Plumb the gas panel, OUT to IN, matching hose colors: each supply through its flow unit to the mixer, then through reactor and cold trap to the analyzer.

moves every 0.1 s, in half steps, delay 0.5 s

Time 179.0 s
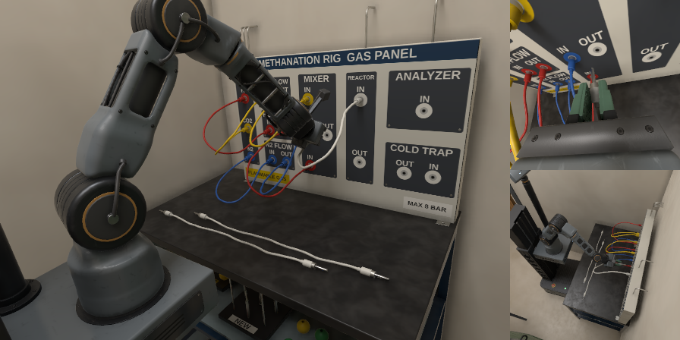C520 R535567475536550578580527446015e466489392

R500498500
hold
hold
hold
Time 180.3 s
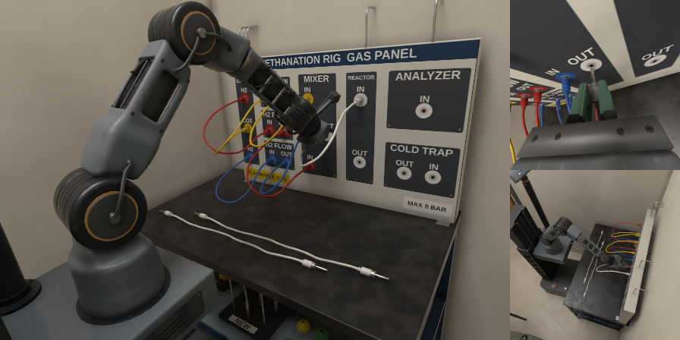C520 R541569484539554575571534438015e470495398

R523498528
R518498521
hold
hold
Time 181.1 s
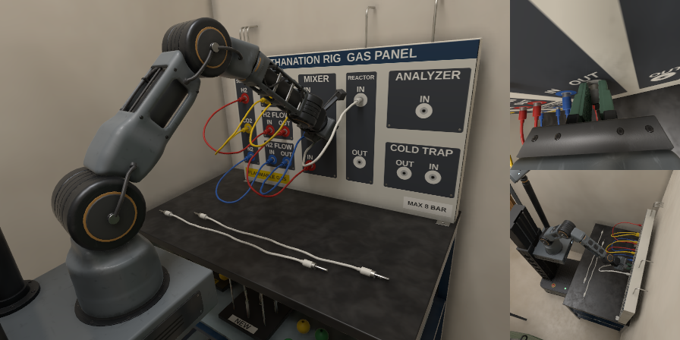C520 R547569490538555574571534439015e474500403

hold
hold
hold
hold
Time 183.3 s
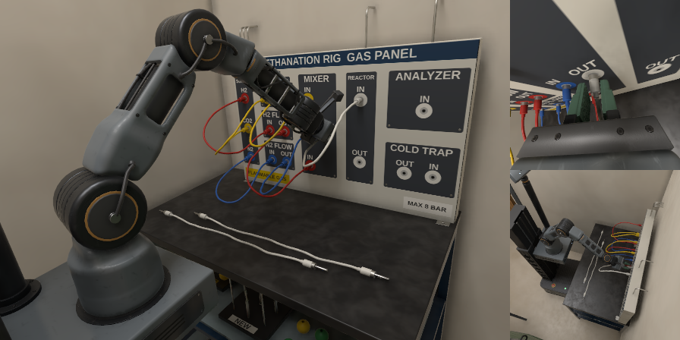C520 R544569487539553575571534438020e472497400

hold
R505500504
R509500511
R514500517
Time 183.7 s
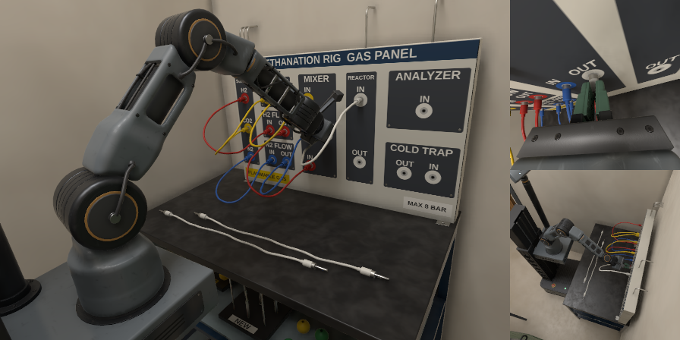C520 R544569487539553575571534438007e472497400

R517500520
R517500520
hold
hold
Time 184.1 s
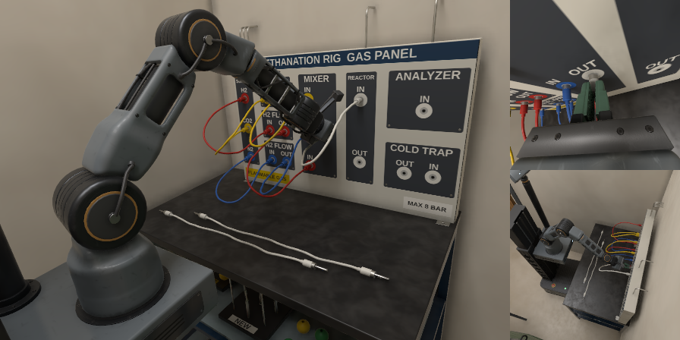C520 R544569487539554575571534438007e472497400

R508500509
R500500500
R498500499
hold
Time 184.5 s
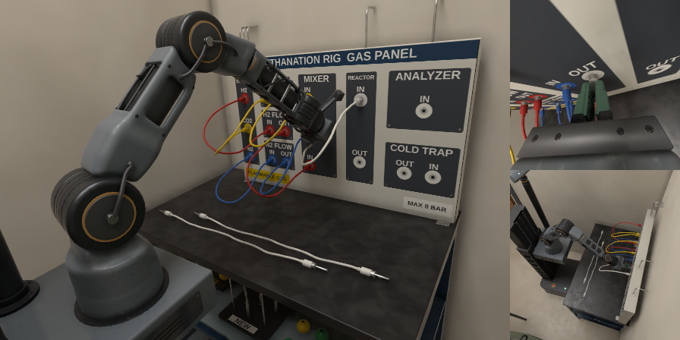C520 R544569487538555574571534439007e473498401

hold
hold
hold
R498500499500500500515
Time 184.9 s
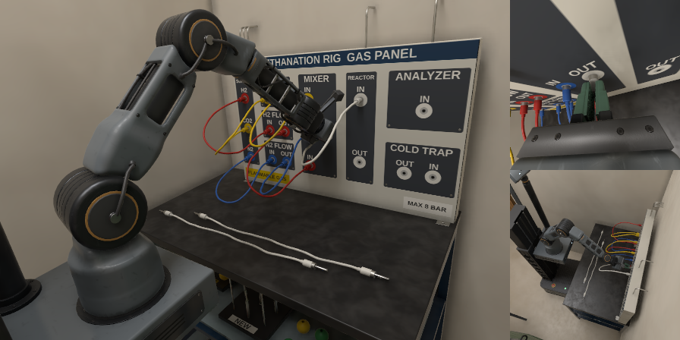C520 R544569487539554575571534438007e472497400

hold
hold
hold
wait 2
R498494493
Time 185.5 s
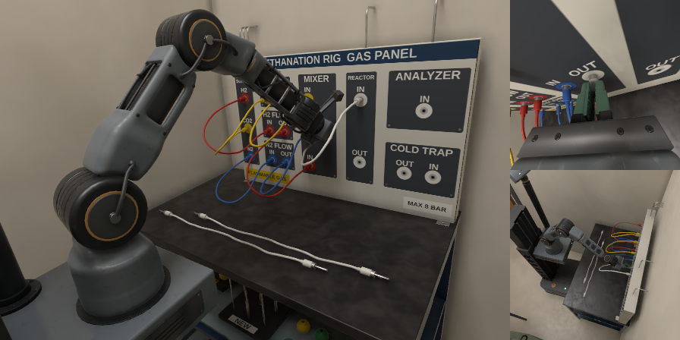C520 R544569487539553575571534439007e472497400

R492482479
R486468461499504502500
R483456443496510502500
R484450430494520500500
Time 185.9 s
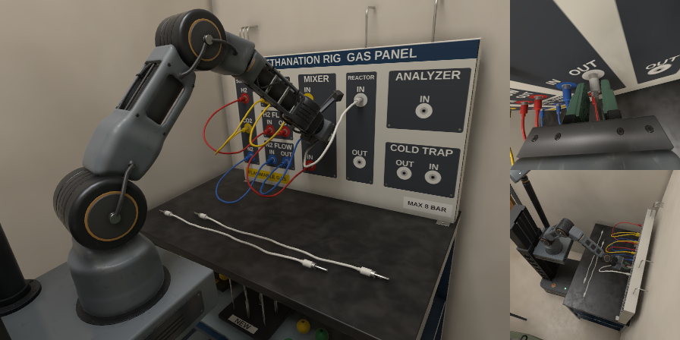C520 R544569487539553575571534438022e472497400

R485450423493528499500
R483454419492532501500
R479462418492534501500
R470470418491534498500
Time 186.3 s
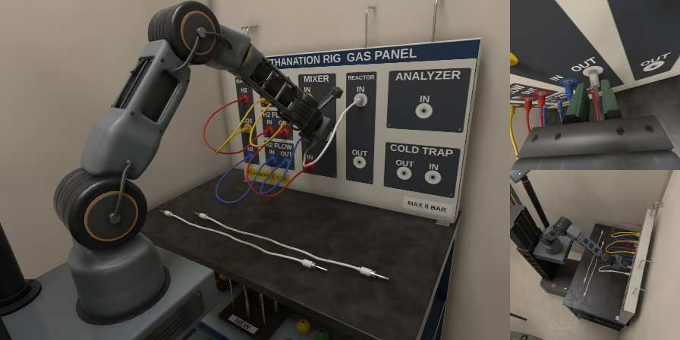C520 R542565482540554574570534437022e469493397

R462478419490534496500
R459492419490534494500
R460506418490536494500
R465520422491536495500
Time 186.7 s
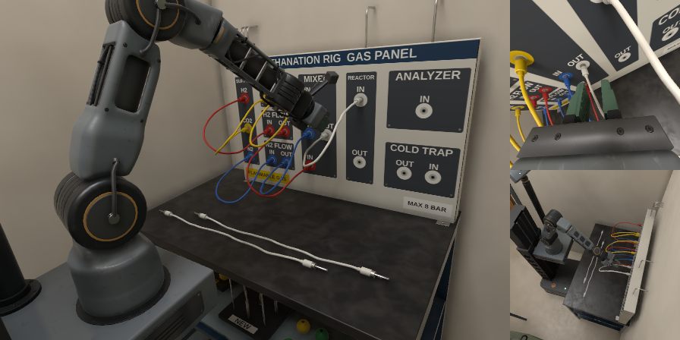C520 R539554466553557563557531424022e457483386

R474532424491534495500
R481544428491534495500
R490554430493534496500
R497564434491534498500
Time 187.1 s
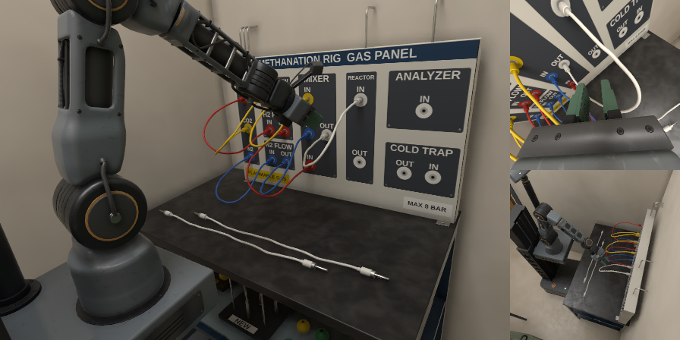C520 R531549448569559543536524410022e444477375

R503574439490536499500
R509580444489536501500
R515584447489534501500
R519586451489534501500
